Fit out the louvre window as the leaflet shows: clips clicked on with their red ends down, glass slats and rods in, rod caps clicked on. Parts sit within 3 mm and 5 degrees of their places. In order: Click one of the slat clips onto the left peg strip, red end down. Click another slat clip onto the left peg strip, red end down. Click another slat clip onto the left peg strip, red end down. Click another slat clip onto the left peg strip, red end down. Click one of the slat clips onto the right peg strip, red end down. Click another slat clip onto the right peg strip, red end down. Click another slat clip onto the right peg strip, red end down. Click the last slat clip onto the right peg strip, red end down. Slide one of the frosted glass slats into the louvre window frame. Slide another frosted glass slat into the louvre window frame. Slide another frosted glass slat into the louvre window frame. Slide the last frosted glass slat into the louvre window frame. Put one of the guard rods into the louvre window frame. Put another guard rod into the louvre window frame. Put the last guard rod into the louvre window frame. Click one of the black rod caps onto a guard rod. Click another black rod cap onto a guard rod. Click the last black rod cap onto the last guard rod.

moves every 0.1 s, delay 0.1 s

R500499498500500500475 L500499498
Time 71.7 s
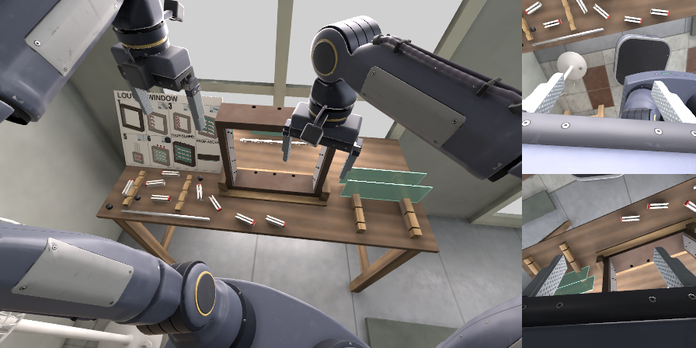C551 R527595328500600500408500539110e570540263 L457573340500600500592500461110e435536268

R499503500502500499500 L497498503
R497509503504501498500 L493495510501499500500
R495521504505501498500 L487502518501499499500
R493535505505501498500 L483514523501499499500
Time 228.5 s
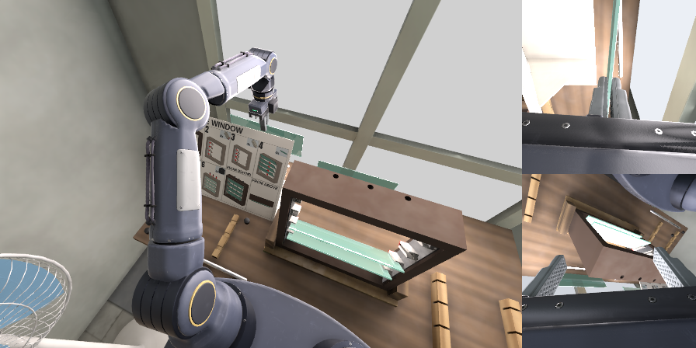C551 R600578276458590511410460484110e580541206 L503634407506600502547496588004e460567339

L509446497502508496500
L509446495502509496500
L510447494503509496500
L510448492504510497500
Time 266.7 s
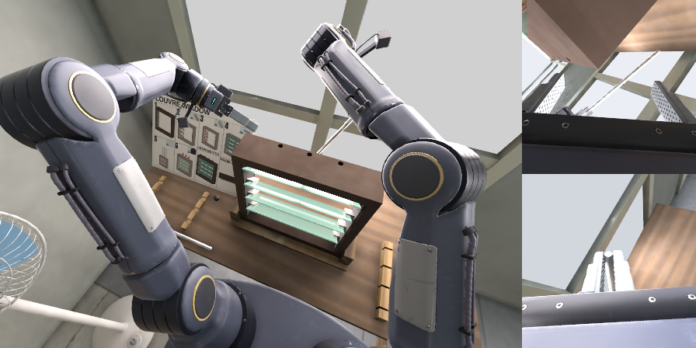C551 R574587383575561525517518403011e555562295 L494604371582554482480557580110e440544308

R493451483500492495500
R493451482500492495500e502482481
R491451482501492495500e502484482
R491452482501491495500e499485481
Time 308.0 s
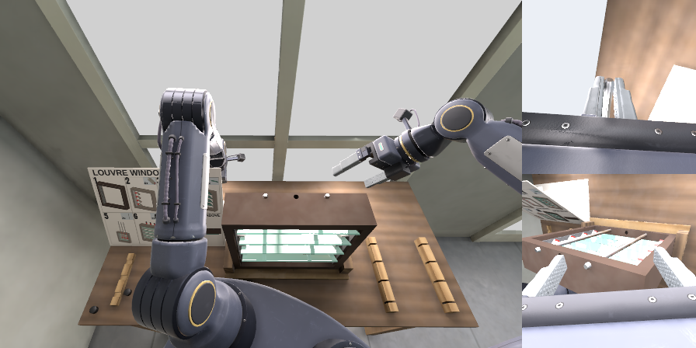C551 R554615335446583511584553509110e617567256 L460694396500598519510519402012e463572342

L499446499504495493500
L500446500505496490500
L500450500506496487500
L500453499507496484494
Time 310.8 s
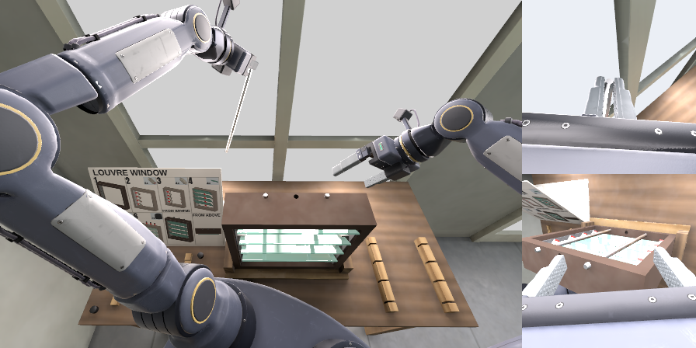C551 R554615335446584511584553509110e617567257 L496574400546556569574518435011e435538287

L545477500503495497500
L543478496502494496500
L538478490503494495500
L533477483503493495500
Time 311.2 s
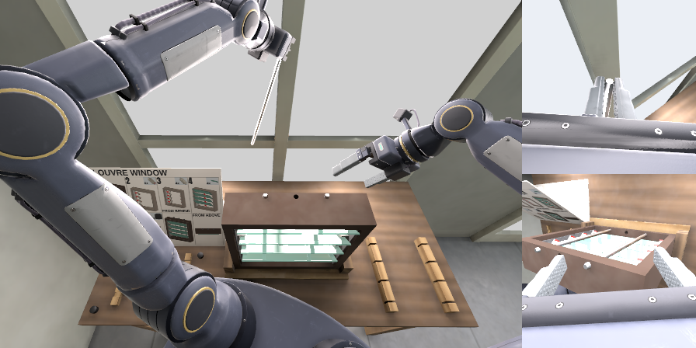C551 R554615335446584511584553509110e617567257 L515565399543552574580517442011e440538294

L526476473503491495500
L519476466503490495500
L512475458503489495500
L506475455502489496500
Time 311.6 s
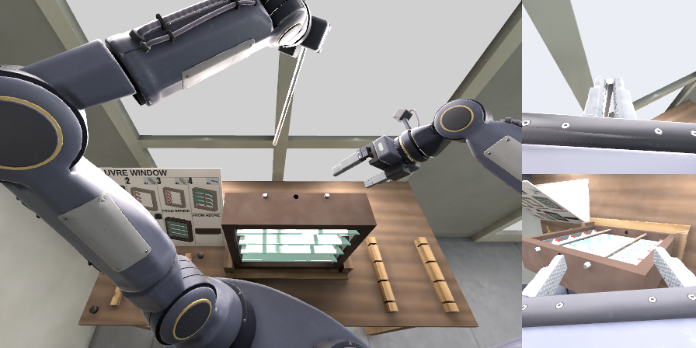C551 R554615335446583511584553509110e617567257 L526554387536545582588513454011e443537292

L502476452502489496500
L499478452502489495500
L497479451502489496500
L495480451502488496500
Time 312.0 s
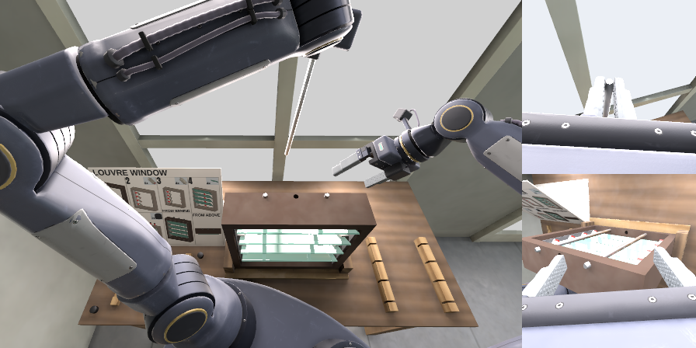C551 R554615335446583511584553509110e617567257 L527544367525540588595508469011e441536287

L493482449502488496500
L492484450502489497500
L491487451502489497500
L491491454501490497500
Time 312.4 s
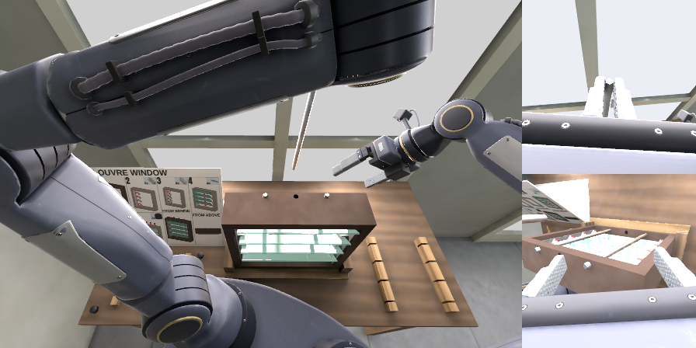C551 R554615335446583511584553509110e617567257 L524536345512536593599504486011e441536286

L492495461501491498500
L494500471501493499500
L496507482500496499500
L497511489500498499500
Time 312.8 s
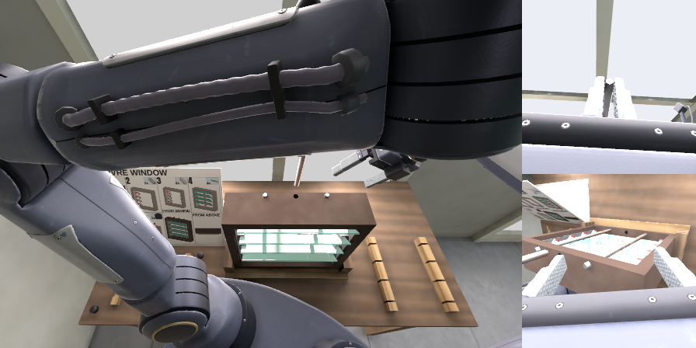C551 R554615335446583511584553509110e617567257 L521535330502534594600500498011e445535286

L497507494
L498502497
hold
hold
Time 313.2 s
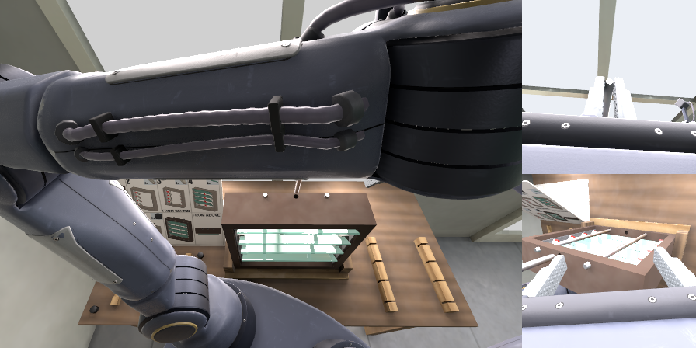C551 R554615335446583511584553509110e617567257 L521538328501534594600500499011e445535285

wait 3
L498500499
hold
hold
L499499498
hold
L499500498499500500500
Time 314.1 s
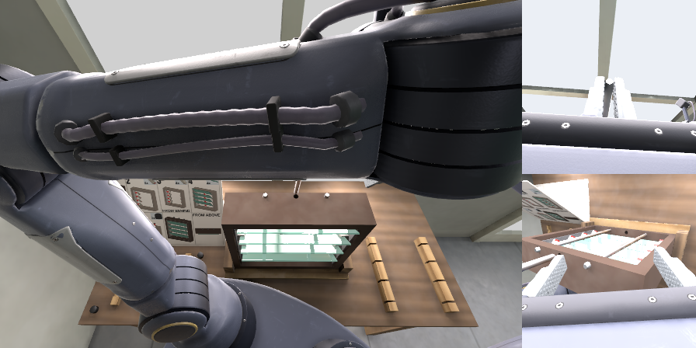C551 R554615335446583511584553509110e617567257 L521538328501534594600500499011e445535285

L499502498
L499503499
L499503499
L499504499
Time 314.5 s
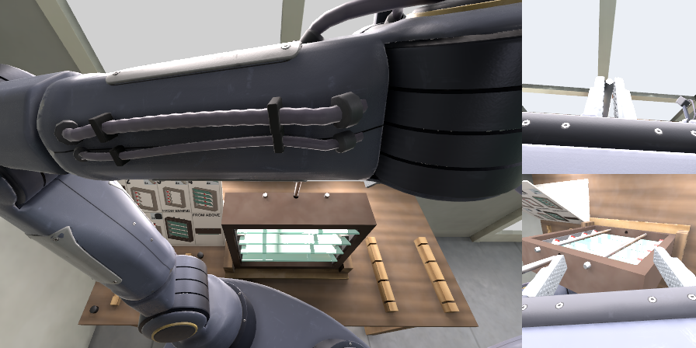C551 R554615335446583511584553509110e617567257 L521539328501535594600500499011e445535285

L499504499
L498504499
L498505498
L499506498
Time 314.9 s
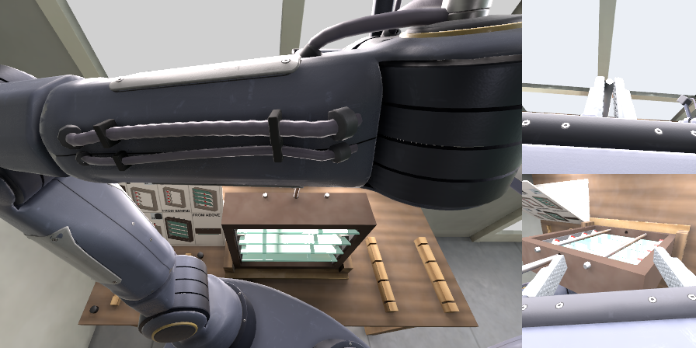C551 R554615335446583511584553509110e617567257 L521541328501535594600500499011e444535285

L499507499
L499505499499499501500
hold
hold
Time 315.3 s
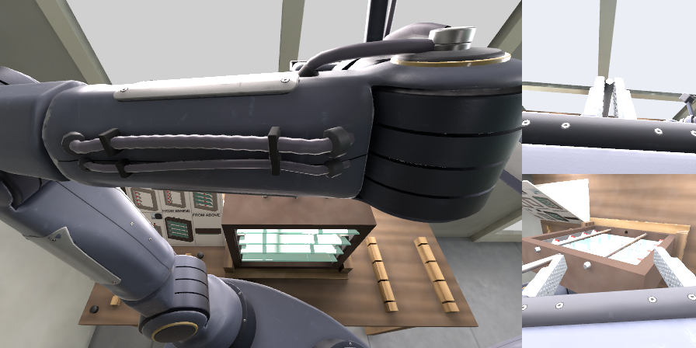C551 R554615335446583511584553509110e617567257 L521544328501535594600500499011e444535285

hold
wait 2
L499512499
L499527499
L498540499
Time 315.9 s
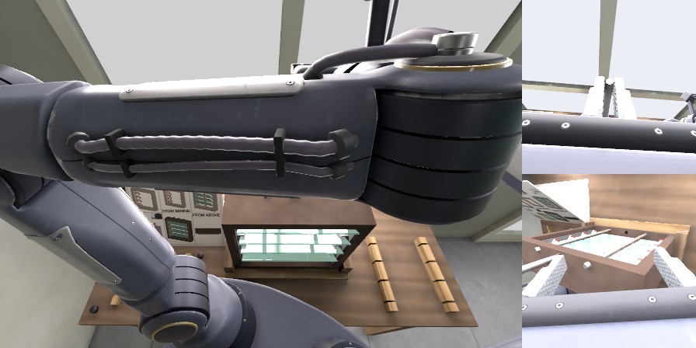C551 R554615335446583511584553509110e617567257 L521546327500535594600500500011e444535285

L498548499
L499553499
L500555499
L499554499
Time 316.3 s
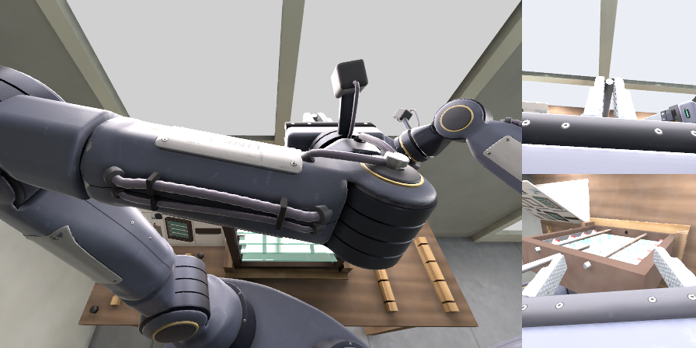C551 R554615335446583511584553509110e617567257 L521566328500535594600500500011e444535286

L499554499
L499554498
L499552498
L499550499
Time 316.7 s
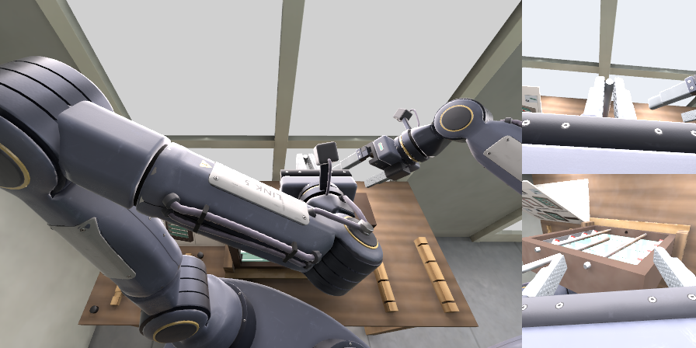C551 R554615335446583511584553509110e617567257 L521590328500535594600500500011e453534288

L499547499
L499537499
L499527499
L499516499
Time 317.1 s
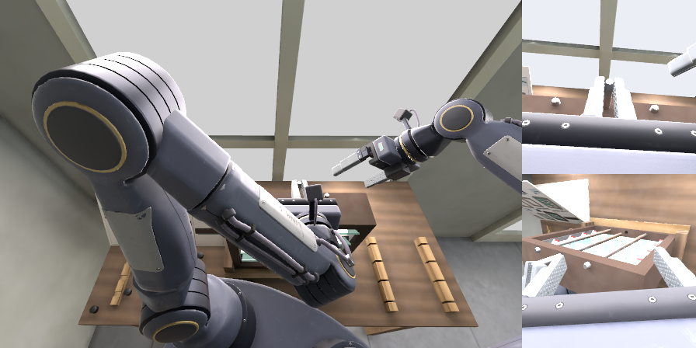C551 R554615335446583511584553509110e617567257 L521611328500535594600501500011e469535292

L499508498
L499503499
L499501499
L499500499
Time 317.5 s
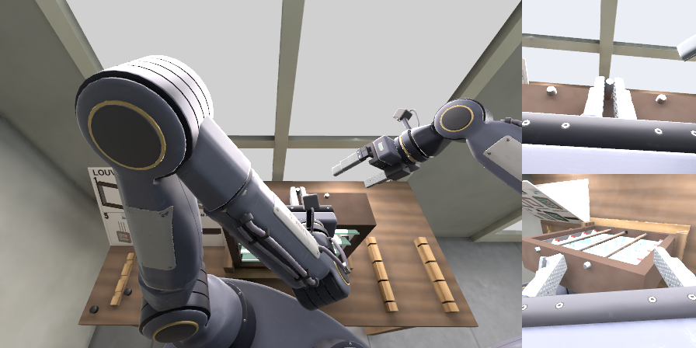C551 R554615335446583511584553509110e617567257 L521616328500535594600501500011e474536294

hold
hold
L499501499501500499500
L499503499501500498500
L499503499
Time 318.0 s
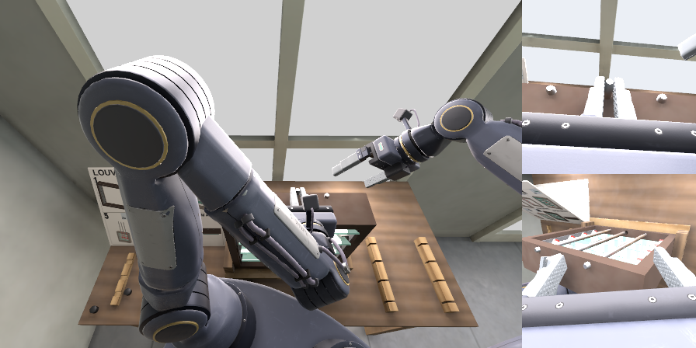C551 R554615335446583511584553509110e617567257 L521616328500535594600500500011e474536294

L499503499
L499503499
L499504499
hold
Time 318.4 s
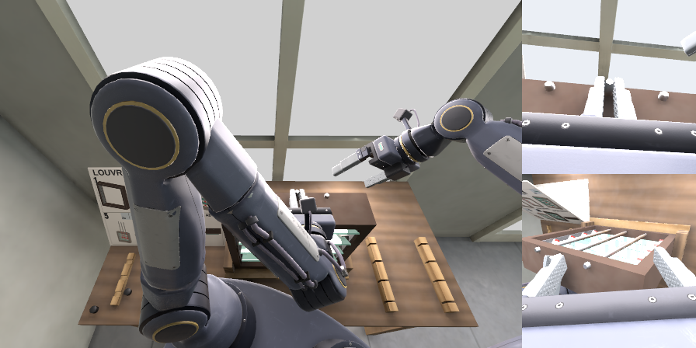C551 R554615335446583511584553509110e617567257 L520618328501535594600499500011e476537294

hold
hold
L499499499500500500513
hold
hold
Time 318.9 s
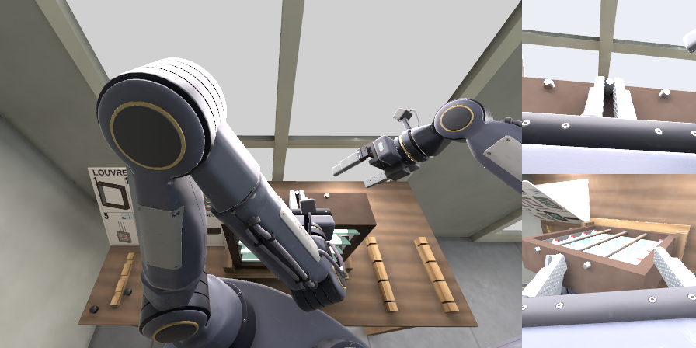C551 R554615335446583511584553509110e617567257 L520619327501535594600499500011e477537294

hold
hold
hold
L499497497
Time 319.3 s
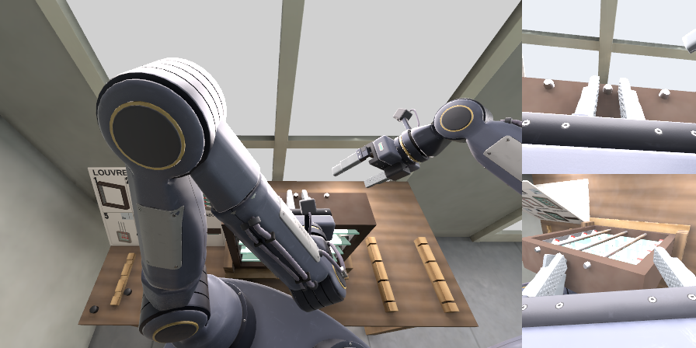C551 R554615335446583511584553509110e617567257 L520619327501535594600499500024e477537294

L499491494
L498485492
L498481490
L499484491
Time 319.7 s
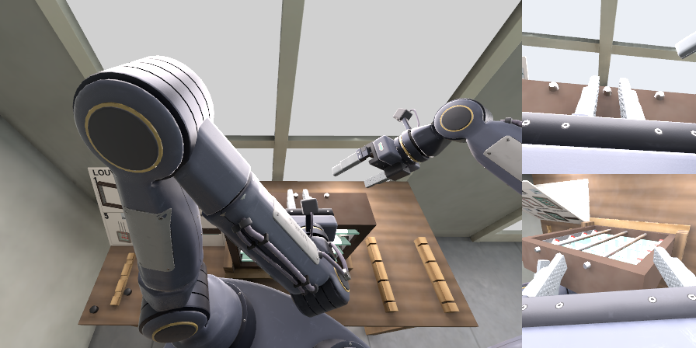C551 R554615335446583511584553509110e617567257 L520614325501535594600499500024e474536293

hold
hold
hold
L499499499
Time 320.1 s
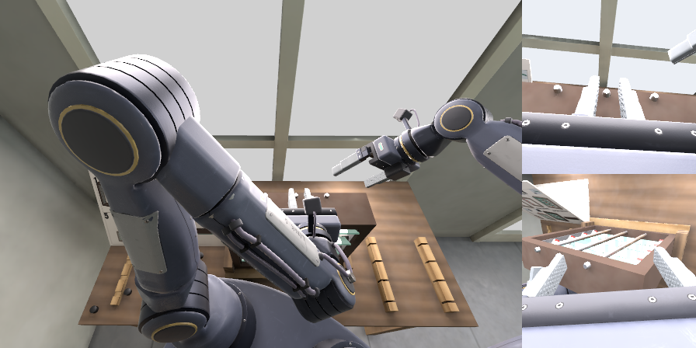C551 R554615335446583511584553509110e617567257 L520611324501535594600499500024e470535291

L499500500
L499507504501501500500
L499513508501501501500
L499514509
L499511507
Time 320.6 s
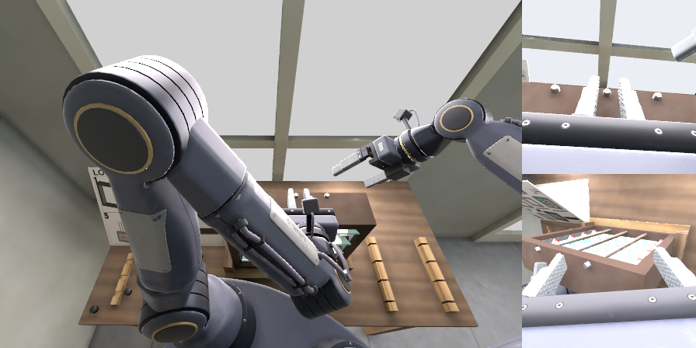C551 R554615335446583511584553509110e617567257 L520614326501534594600500499024e473536292

L499507503
L498504501
hold
L499500499
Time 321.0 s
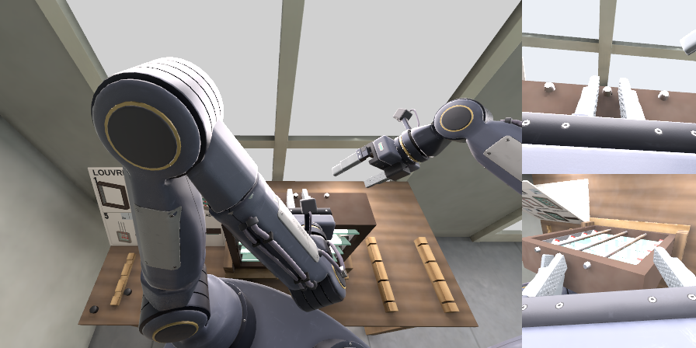C551 R554615335446583511584553509110e617567257 L520618328501534594600500499024e476537294

L500500499500500500476
hold
hold
L498499499
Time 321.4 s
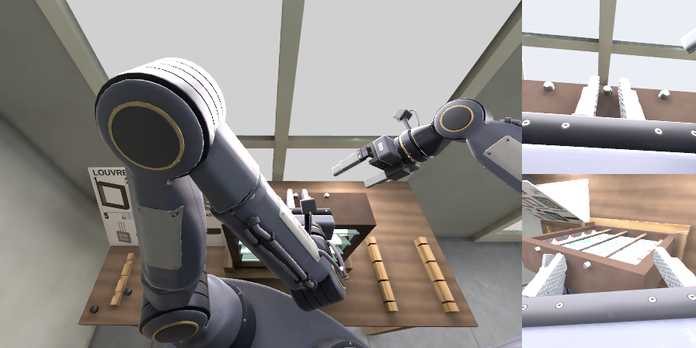C551 R554615335446583511584553509110e617567257 L521618328501534594600500499024e477537294

L499499499
hold
hold
hold
L499495499
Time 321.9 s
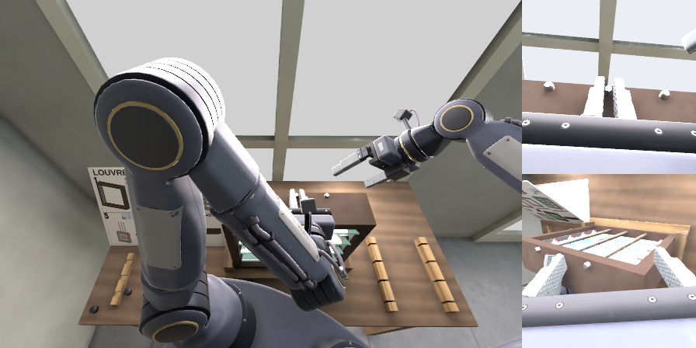C551 R554615335446583511584553509110e617567257 L520618328501534594600500499011e476537294

L499490499
L499486499
L499486499
L499495499
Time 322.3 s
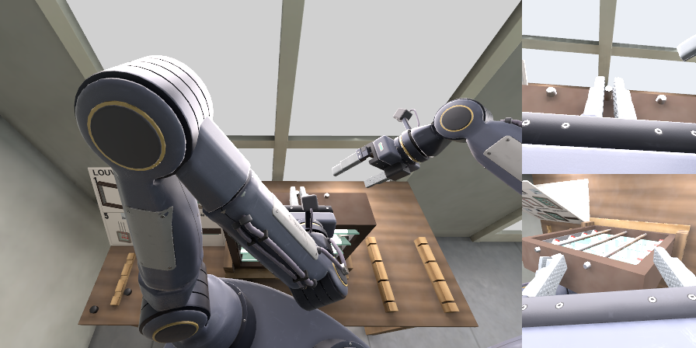C551 R554615335446583511584553509110e617567257 L520615328501534594600500499011e472536293

L499503499
L499507499
L499506499
L499504499
